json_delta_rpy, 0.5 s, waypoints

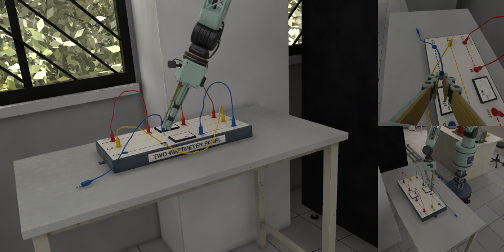R 412 -818 130, 46 -17 -87, -33 -94 1, 11. Camera 895 408 521, -40 -87 -30, -89 44 -9

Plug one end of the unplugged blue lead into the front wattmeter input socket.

{"arm": {"position": {"x": 1.9, "y": -6.0, "z": -15.9}, "rotation": {"roll": -0.4, "pitch": -2.9, "yaw": -1.0}, "grip": 0.00}}
